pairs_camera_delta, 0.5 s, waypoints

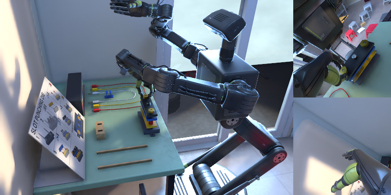R -116 -420 1163, -72 20 -66, -68 -40 62, 96, tips 15 -12 123, 21 106 124, 4 106 125, -13 107 122, -28 104 102. L -6 -11 1324, 0 85 53, -99 -8 13, 19, tips 15 -30 124, 23 -65 125, 5 -63 125, -10 -43 56, -22 -42 51. Camera 815, 0 -85 -52

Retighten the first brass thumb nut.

R: position x=+0 y=+0 z=-1 rotation rx=+0.1 ry=+0.0 rz=+0.0 | L: position x=-1 y=-3 z=-4 rotation rx=-0.1 ry=+0.0 rz=+0.3 grip=+18 thumb thumb_x=+0 thumb_y=+12 thumb_z=+0 index index_x=+0 index_y=-12 index_z=+0 middle middle_x=+0 middle_y=-12 middle_z=+0 ring ring_x=+0 ring_y=+1 ring_z=+2 little little_x=+1 little_y=+1 little_z=+2
